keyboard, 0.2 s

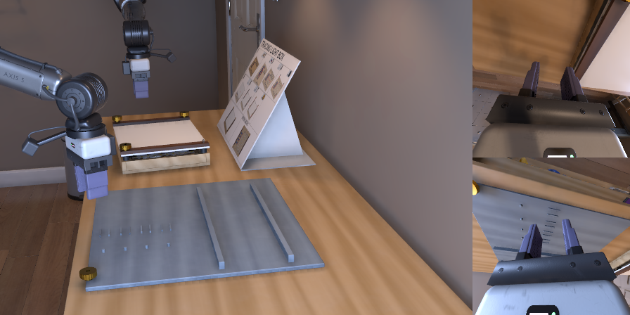R -277 413 1106, 0 100 0, -55 0 84, 38. L -292 396 1854, 0 100 0, 23 0 -97, 39. Base. Camera 521, -1 31 95, 100 3 0

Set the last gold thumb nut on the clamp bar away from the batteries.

R> d6 s48 e7 L> a12 f3 s20 q8
